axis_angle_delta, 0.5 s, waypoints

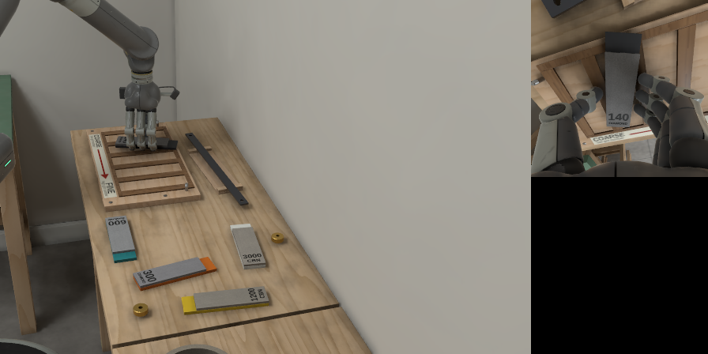R 396 484 45, 0 -1 -100, 8 -100 1, 57, tips 0 -41 176, 30 39 178, 0 39 178, -30 39 178. Base. Camera 871 -1307 911, -6 88 -47, 100 9 4

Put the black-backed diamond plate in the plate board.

position: 0.0 -0.1 -0.2; rotation: -0.98 0.17 -0.09 0.3; gripper: 4.6; thumb: 0.0 0.9 0.0; index: 0.0 -0.2 0.0; middle: 0.0 -0.2 0.0; ring: 0.0 -0.3 0.0
